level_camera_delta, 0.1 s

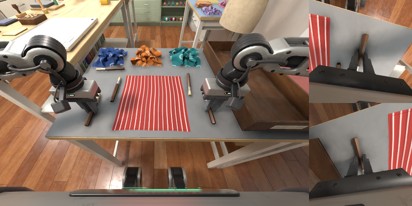R 203 333 230, 0 100 0, -100 0 4, 15. L -227 333 224, 0 100 0, -100 0 0, 15. Base. Head 0 53. Camera 346, 0 80 61, 100 0 0

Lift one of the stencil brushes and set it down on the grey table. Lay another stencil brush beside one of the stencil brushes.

R500500500500500500492 L500500500500500500492 B500500500
